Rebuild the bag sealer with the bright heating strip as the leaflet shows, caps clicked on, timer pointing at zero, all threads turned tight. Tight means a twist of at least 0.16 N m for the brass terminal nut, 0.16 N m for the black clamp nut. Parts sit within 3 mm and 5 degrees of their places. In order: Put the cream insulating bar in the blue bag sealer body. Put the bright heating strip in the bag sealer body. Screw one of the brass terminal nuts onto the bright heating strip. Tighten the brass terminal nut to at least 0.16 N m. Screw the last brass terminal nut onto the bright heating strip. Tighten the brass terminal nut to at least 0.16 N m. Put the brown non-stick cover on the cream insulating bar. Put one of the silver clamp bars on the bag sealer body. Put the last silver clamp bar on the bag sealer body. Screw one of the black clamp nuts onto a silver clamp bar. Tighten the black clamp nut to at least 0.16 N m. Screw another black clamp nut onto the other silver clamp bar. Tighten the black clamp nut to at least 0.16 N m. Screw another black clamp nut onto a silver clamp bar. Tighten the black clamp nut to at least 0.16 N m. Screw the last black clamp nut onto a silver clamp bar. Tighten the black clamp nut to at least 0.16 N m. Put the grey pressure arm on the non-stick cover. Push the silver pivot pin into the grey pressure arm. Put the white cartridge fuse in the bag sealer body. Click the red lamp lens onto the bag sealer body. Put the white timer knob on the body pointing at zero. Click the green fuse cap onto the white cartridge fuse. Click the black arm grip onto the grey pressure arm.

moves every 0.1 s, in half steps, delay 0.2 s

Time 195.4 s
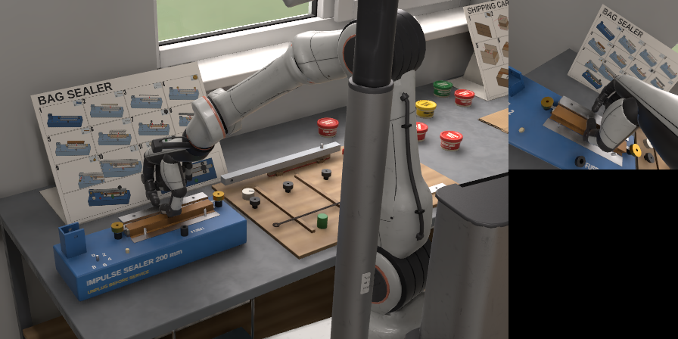C528 R450705586488599491444501583007t525546655i525584657m509564589r485561580l469560572e544589506

Rt501506498i501495498
Rt500501500i500499500l500500501
Rt500499500i500501500l500500501
Rt500498500i500502500l501500500
Rt500497500i500503500l501500500
Rt500493499i499508499m500498507r501497504l501497503
Rt499496499m500497510r501496506l500498504
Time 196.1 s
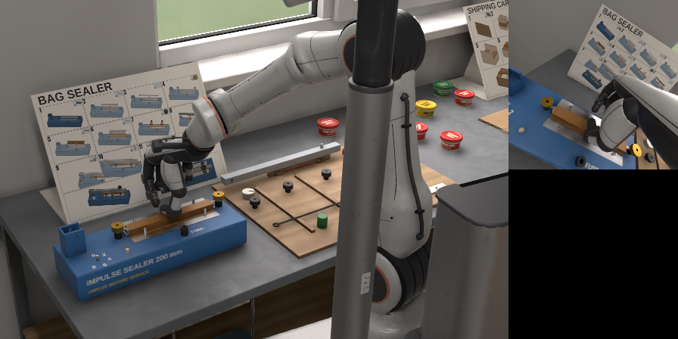C528 R450705586487599491444500583010t525544655i525586658m509564589r485561580l469560572e544589506

Rm500498512r500497510l501499506
Rm499500509r500499507l501499504
Rm499501506r500499505l502497505
Rr500500503l501498504
Rm500500502r500500503l501499504
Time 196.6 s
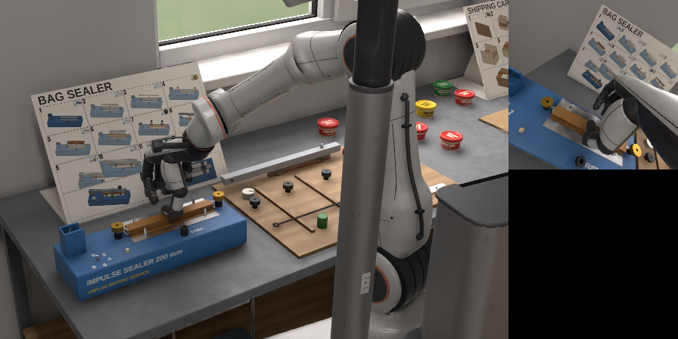C528 R450705586487599491444500583016t524540654i524593657m509562603r486557590l469556580e544589506

hold
Rr500500502l500500502
hold
R508488502
R520472505
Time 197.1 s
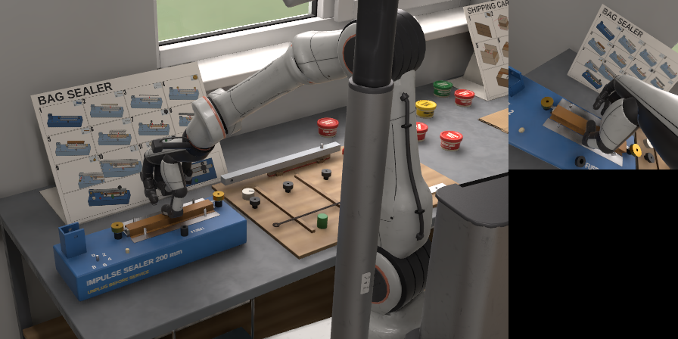C528 R450705586488599491444501583016t524540654i524594657m509562605r486557594l470555584e544589506

R547468514
R579478524502500500500
R602488531
R606490533500502500500
R608494535
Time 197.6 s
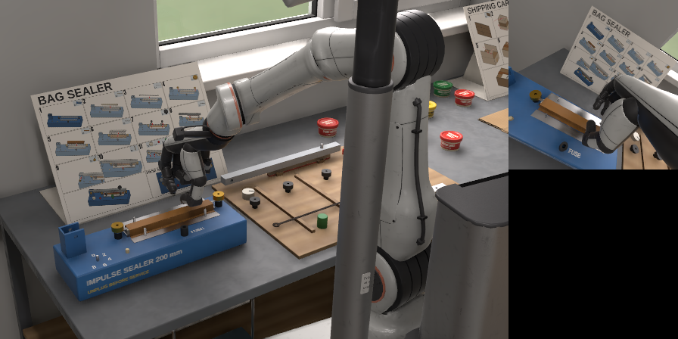C528 R468699592487599492444499583016t524540654i524594657m509562605r486557594l470555584e551588500

R608498537
R606504541
R606510543500502498500
R606514545
R604514545
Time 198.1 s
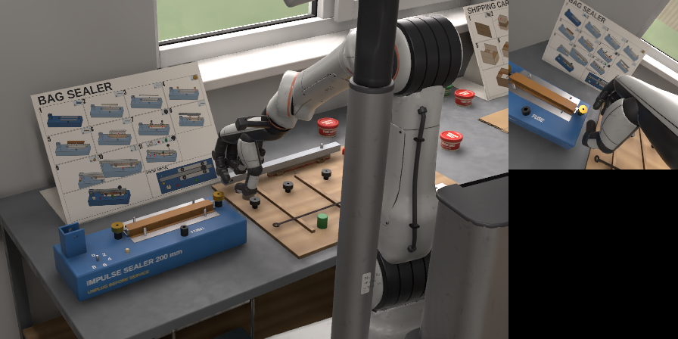C528 R496700602485599492445498583016t524540654i524594657m509562605r486557594l470555584e554588496

R602512545
R604514541502502498500
R606514535
R610514531
R607512527500502498500
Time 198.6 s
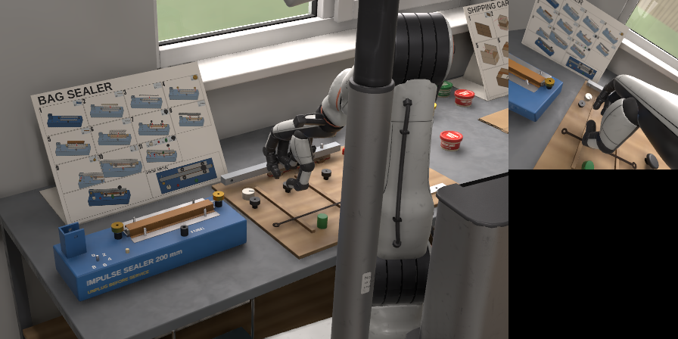C528 R521703613485599493445497584016t524540654i524594657m509562605r486557594l470555584e554588504

R609512523
R609514521
R609514521
R607514521500502498500
R605512525
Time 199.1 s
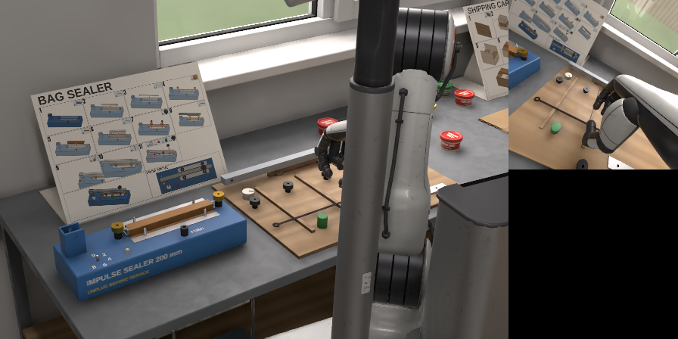C528 R553706620485599494446497584016t524540654i524594657m509562605r486557594l470555584e559590514

R606514529
R604514531
R602516533
R598516531500502500500
R581522524
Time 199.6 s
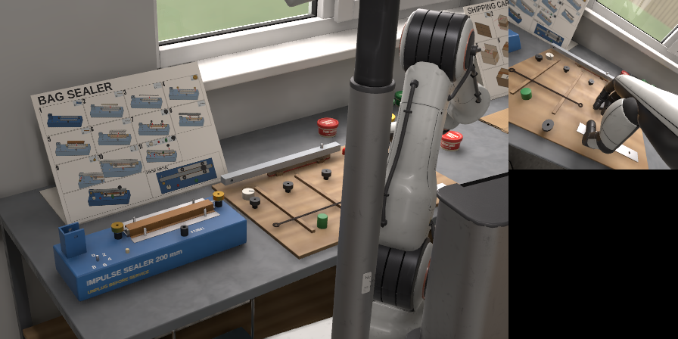C528 R582710628485599494447497584016t524540654i524594657m509562605r486557594l470555584e571595527

R551528516
R522524507
R508510502
R500500498
hold
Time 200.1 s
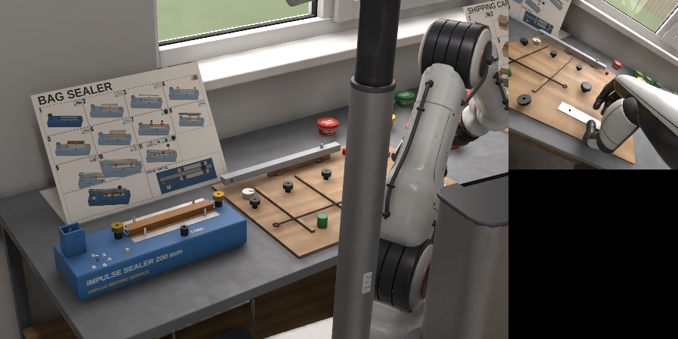C528 R592716631484599494447497585016t524540654i524594657m509562605r486557594l470555584e578600535

hold
hold
hold
R496498498
hold
hold
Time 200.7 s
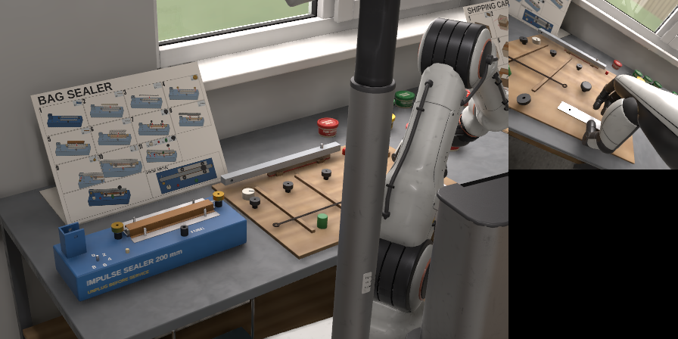C528 R592716631485599494447497585016t524540654i524594657m509562605r486557594l470555584e578600534

hold
R500510498
R500522498
R500526498
R500520498
